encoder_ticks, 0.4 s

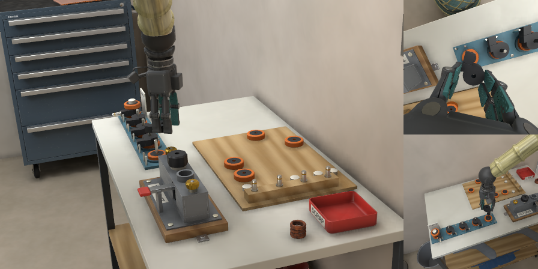R joints 109 25 46 108 -82 -52 -72, 680 -65 107, 0 0 -100, 57 82 0, 47. Torso joints 810. Camera 311 -1546 686, 28 88 -38, 95 -32 -6
3287,2336,2574,3275,1114,1459,1227,47,810

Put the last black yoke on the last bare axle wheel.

3298,2355,2580,3338,1087,1449,967,37,810
